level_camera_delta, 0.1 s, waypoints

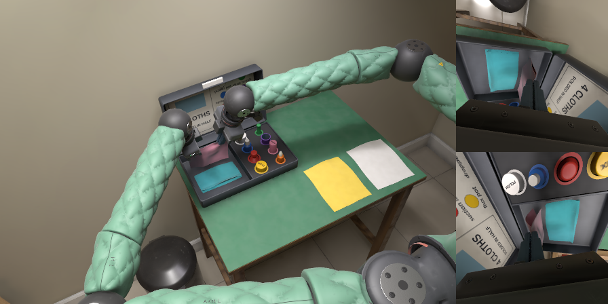R -99 844 832, -34 92 20, 39 34 -86, 2. L -186 843 792, 7 92 39, -39 -34 86, 2. Camera 959, -7 73 68, 100 9 0

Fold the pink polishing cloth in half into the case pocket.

R500499500500500500498 L501500499500500499498
